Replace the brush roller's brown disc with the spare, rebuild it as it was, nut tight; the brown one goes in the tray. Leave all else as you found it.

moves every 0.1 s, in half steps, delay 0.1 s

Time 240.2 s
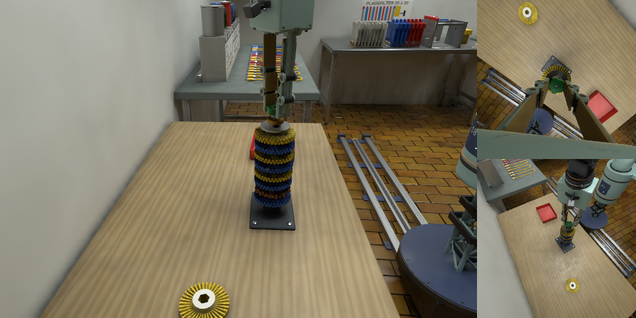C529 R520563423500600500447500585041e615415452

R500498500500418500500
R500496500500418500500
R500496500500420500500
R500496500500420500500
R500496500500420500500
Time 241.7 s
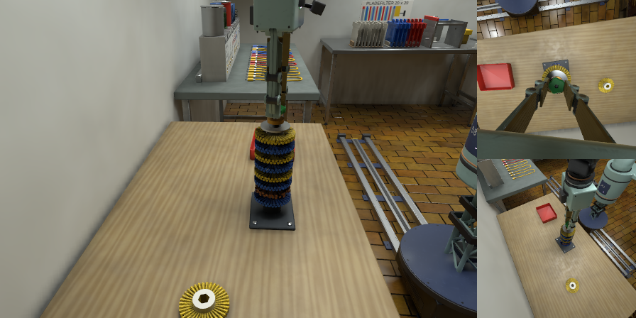C529 R519563423500600500474500403041e615415452

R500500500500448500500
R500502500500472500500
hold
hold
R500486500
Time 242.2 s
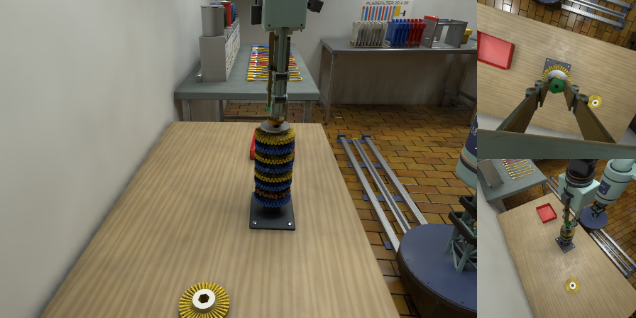C529 R519562423500600500506500400041e616415452

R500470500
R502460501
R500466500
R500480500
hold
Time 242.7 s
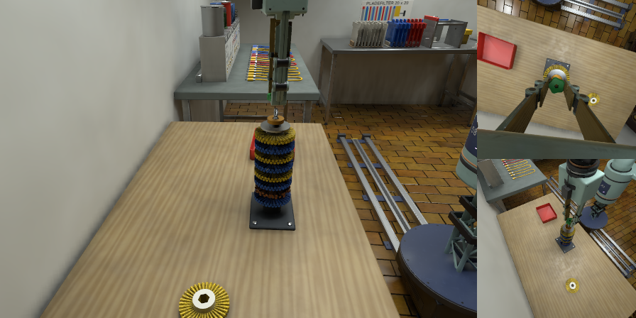C529 R520555423499600500505500400042e618412453

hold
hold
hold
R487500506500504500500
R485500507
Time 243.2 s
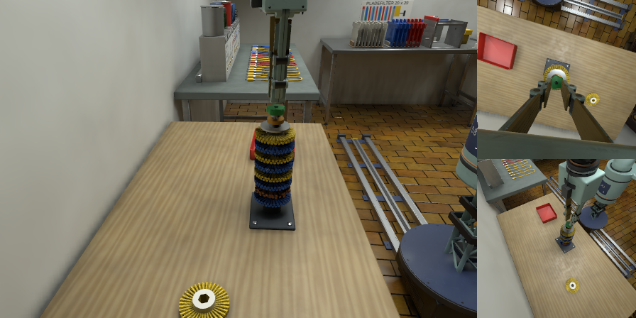C529 R519554423500600500505500400028e619412453

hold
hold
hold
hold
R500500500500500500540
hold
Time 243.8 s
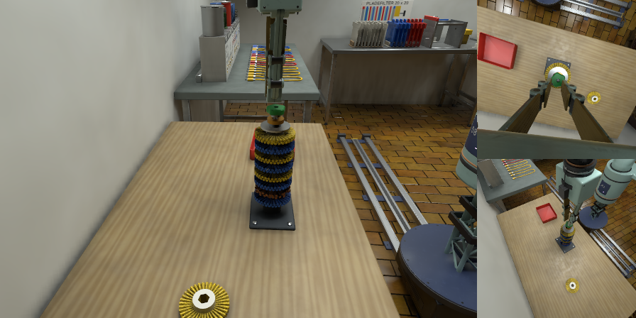C529 R518555424500600500504500400028e617413453

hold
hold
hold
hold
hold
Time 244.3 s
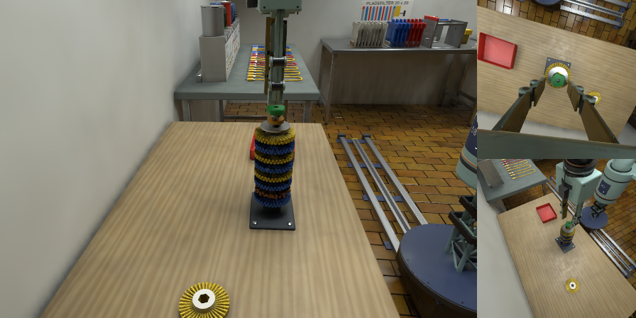C529 R518555424500600500504500400068e617413453

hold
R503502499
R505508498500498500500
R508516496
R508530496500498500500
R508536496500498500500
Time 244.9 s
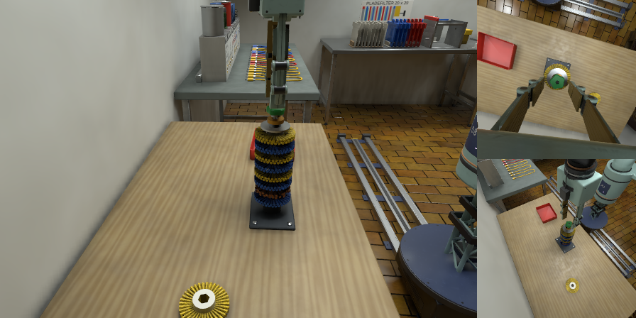C529 R519557424500600500505500400068e617413453

R503532497500498500500
R502520501
hold
hold
R500498500500500500460
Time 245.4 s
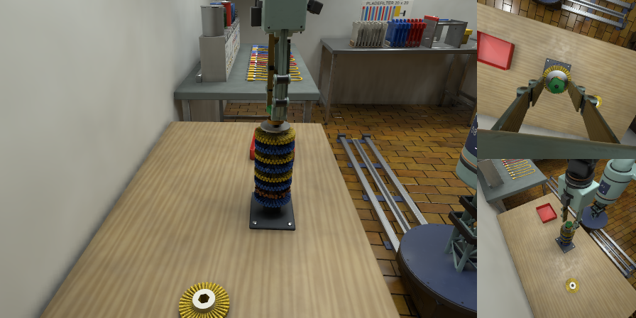C529 R520563423500600500506500400068e615415452

hold
hold
hold
hold
hold
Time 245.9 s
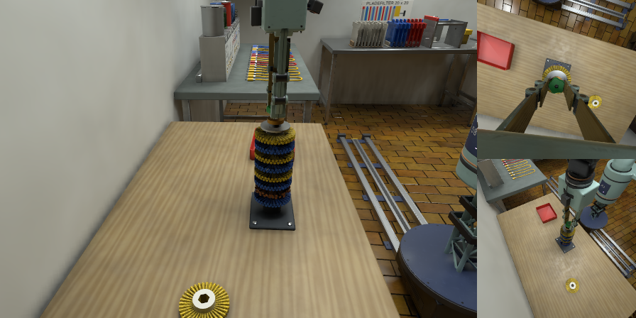C529 R520563423500600500506500400042e615415452

hold
hold
R500498500
R500494500
R500492500
R500490500
R500488500
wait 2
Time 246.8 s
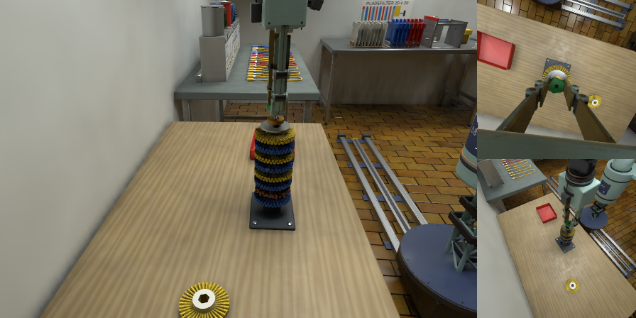C529 R520561423500600500506500400041e616414452

hold
hold
hold
R500486500
R500472500
R500466500
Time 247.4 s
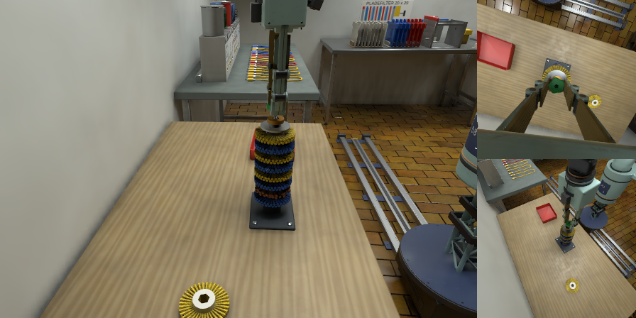C529 R519560423500600500506500400041e616414452

R500472500
R500482500
hold
hold
R500500500
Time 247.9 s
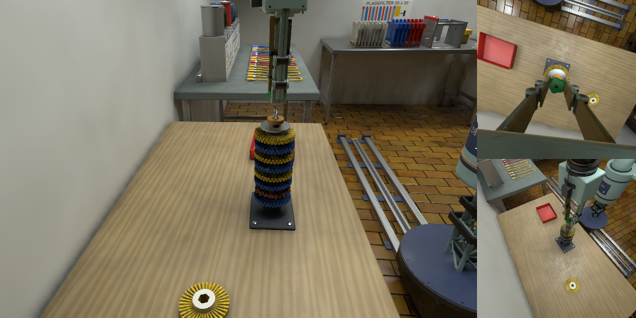C529 R520554423500600500506500400041e619412453

R497498501
R486500508500506500500
R469502514500512500500
R444506524500522500500
R422512531500532500500
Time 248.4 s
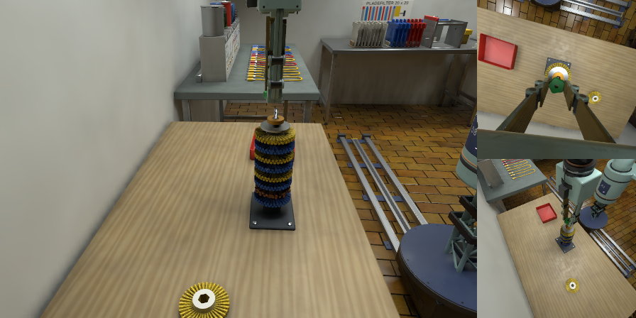C529 R516554425500600500501500400041e616414453

R414528536499536502500
R416544537499536502500
R421554535500536504500
R426562532500536504500
R439570526500538504500
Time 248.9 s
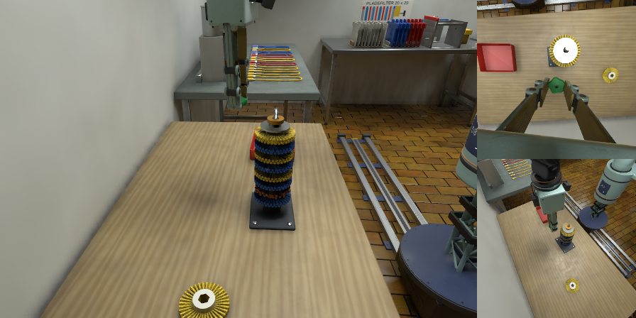C529 R495563434502600500469501405041e599431457

R452578521500538504500
R467588513500536504500
R480594508500536504500
R490600503500538504500
R498604499500538504500
